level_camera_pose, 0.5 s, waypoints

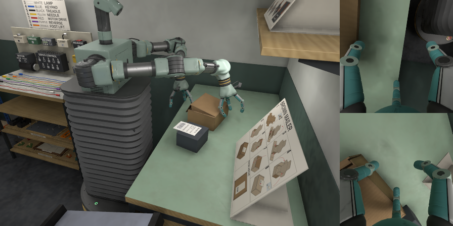R 339 567 1030, 32 93 -20, -7 -19 -98, 87, tips 0 -51 146, 45 26 147, -44 26 146. L 83 614 1213, 12 98 -14, -95 8 -29, 142, tips 0 79 147, 70 -41 147, -68 -39 147. Base. Camera 645, 0 49 87, 100 -1 0
R585642508532593480493481402087t500500500i500500500m500500500 L521654553512598486405508471142t500500500i500500500m500500500 B500500500

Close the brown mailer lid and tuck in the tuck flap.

R585642508532593480493481402090t500498501m497500501 L519654555514598486405509471142t500503500i505498499m497498500
